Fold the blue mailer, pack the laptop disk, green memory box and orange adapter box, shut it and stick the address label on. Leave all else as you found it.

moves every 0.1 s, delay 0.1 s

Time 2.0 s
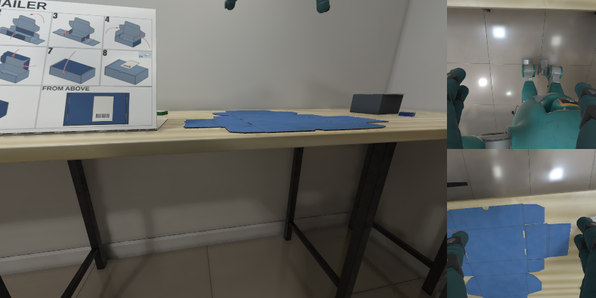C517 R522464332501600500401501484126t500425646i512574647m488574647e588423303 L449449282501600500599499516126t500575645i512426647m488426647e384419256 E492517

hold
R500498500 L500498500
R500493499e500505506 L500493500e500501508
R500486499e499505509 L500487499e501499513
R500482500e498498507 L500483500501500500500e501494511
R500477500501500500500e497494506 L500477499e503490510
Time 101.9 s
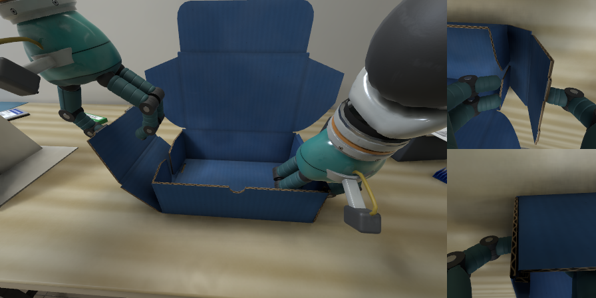C535 R535557302503594534400501507005t500489628i512511631m488511630e604480278 L460533310513598516401511510044t500531630i512470630m488470630e387451269 E500534

L472492503500498508500
L480495501500499506500
L489497501
hold
hold
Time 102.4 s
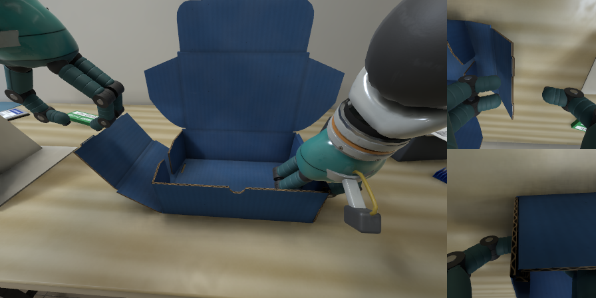C535 R535557302503594534400501507005t500489628i512511631m488511630e604480278 L448529311502598517400500508044t500531630i512470630m488470630e384449266 E500534

hold
hold
L490506500500499501500t500493500i500504500m500504500
L479513499500499502500t500486500i500512500m500512500
L473517499500499503500t500488500i500512500
L472518500t500500499i500501500m500501500
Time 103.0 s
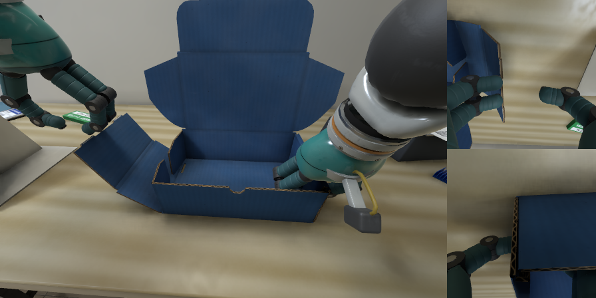C535 R535557302503594534400501507005t500489628i512511631m488511630e604480278 L442533311499599517400498507028t500522630i512477631m488477631e381450263 E500534

L477518500t500495496i500504497m500504497
L485519499t500501500i500503500m500504500
L493524500500500497500t500499501m500504501
L499529500500501494500t500502501i500500501m500499501e498511500
L501528500500501494500t500492496i500506497m500506497
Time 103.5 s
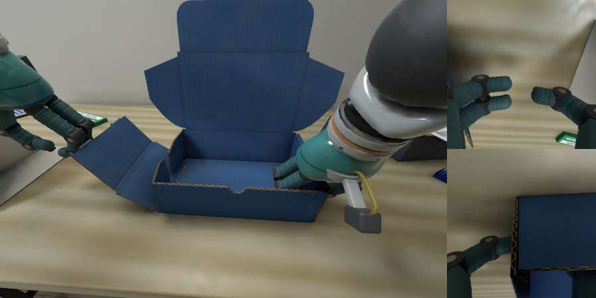C535 R535557302503594534400501507005t500489628i512511631m488511630e604480278 L433543310500599517400499506020t500520629i512482630m488482630e378454260 E500534

L504524499500501495500t500485492i500511494m500511494
L507518499500501495500m500511495
L512513499500501494500t500505504i500495503m500497503
L519509499499502491500i500490507
L525508498499502490500i500489506
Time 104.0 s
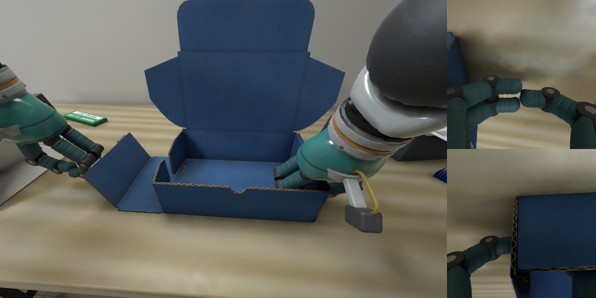C535 R535557302503594534400501507005t500489628i512511631m488511630e604480278 L437555310514598516401513509005t500511626i512489628m488489628e378461261 E500534

L527498499500501491500i500495502
L528490498500501491500i500499500
L528484498500502491500i500501499
L528481498499502491500
L530482498499502488500i500501499
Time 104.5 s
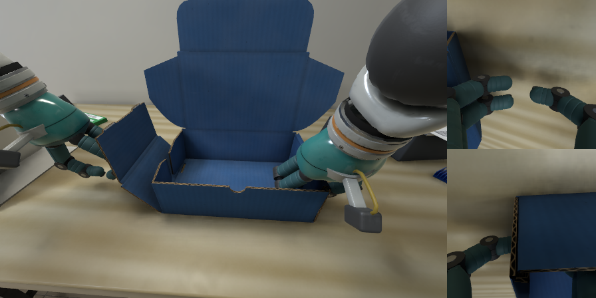C535 R535557302503594534400501507005t500489628i512511631m488511630e604479278 L452551309532594514405530512017t500518629i512483631m488484630e379462263 E500534

L532484498499503485500e501502501
L530486498499503483500e501505501
L529487500499502483500
L525491499499502486500
L521493499499502489500i500499501
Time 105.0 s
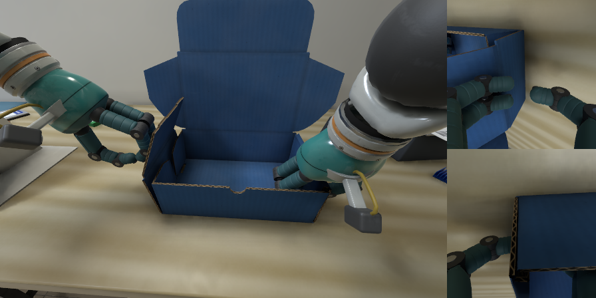C535 R535557302503594534400501506005t500489628i512511631m488511630e604479278 L470543308558581510419556515017t500518629i512484630m488484631e379466263 E500534

L512497499
L504500500500500498500
L501500500
hold
L501501499
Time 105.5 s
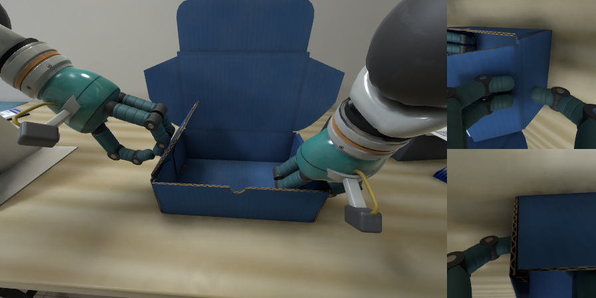C535 R535557302503594534400501507005t500489628i512511631m488511630e604479278 L474541308564576509423562516017t500518630i512484630m488484631e380468264 E500534

L506502498500500502500i500498501
L511504497501500504500
L510506496502499508500
Ri500496499 L506509495503497513500
L504512494503497516500i500494506
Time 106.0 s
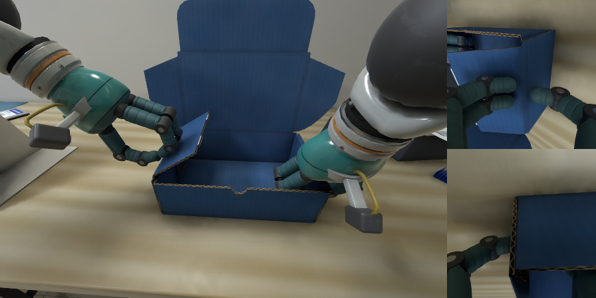C535 R536557302504594534400502507005t500489628i512511631m488511630e604479277 L477542308557581512418555516015t500518630i512487627m488484630e384464268 E500534

L503514494503497517500m500499501e520493518
L501514495505496517500i500494508
L500512498506495517500
L500510500506495516500i500500502
L500511500507496516500i500502501
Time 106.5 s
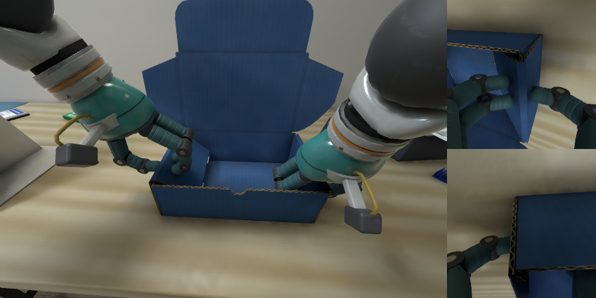C535 R535557302503594534400501506005t500489628i512511631m488511630e604480278 L478547306533592521406530514020t500518630i512478634m488484631e393463276 E500534

L500515500508496516500t500499500i500504500
L500519500507495514500i500505498
L500520501505496511500m500501499
L499518501503497508500i500505497
L498512500
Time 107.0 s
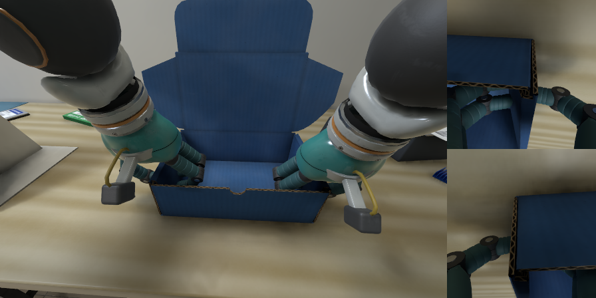C535 R535557302503594534400501506005t500489628i512511632m488511630e604480278 L478555306507594533400504508020t500518630i512480633m488483631e406468284 E500534

L497507500500499502500t500499500
Lt500497498i500506497m500503499
Lt500494497i500508496m500505498
Rt500504497i500497499m500497499 Lt500490495i500511495m500508497
Rt500501499i500499500m500499500 Lt500484492i500517492m500514494
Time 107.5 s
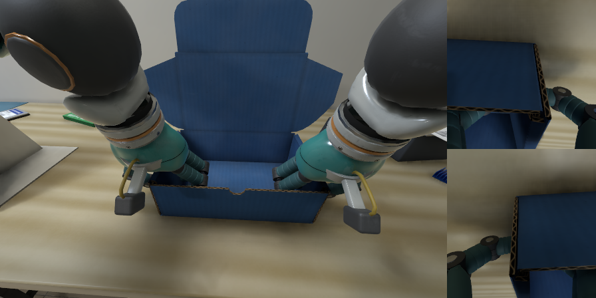C535 R535557302503594534400501506005t500490628i512511632m488511630e604480278 L478557306503594534400501507021t500519629i512479632m488482630e409470285 E500534

Rt500499500i500501500m500501500 Lt500480488i500521489m500518491
Rt500498500i500502500m500502500
Rt500497500i500503500m500503500 Lt500482488i500516491
Lt500486492i500511496m500511495
Rt500499499m500501500 Lm500512495
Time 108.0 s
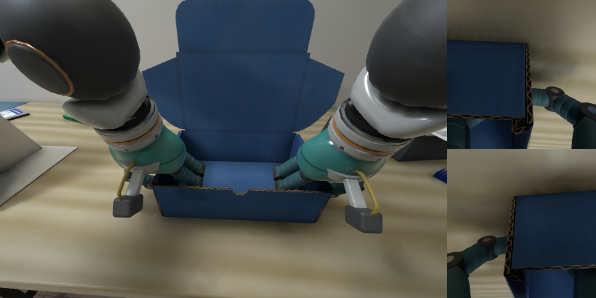C535 R536557302504594534400502507010t500486629i512513632m488513630e604479277 L477558306502594534400500506005t500512626i512489628m488490627e409470285 E500534

Lt500485491i500512495m500513494
Lt500483490i500514494m500515493
Rt500501499
R500498500
R500488500t500502499 Lt500483488m500515491
R500477501
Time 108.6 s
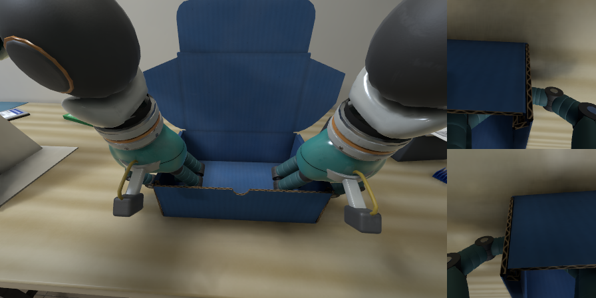C535 R535556302504594534400501507013t500484628i512515632m488515630e605478278 L478557306502594534400500506004t500511628i512490630m488490629e409470285 E500534

R499469501500499501500
R499466501
R497471502499499500500
R493478505498497499500
R486484511496494497500t500500501i500501500 L499502500
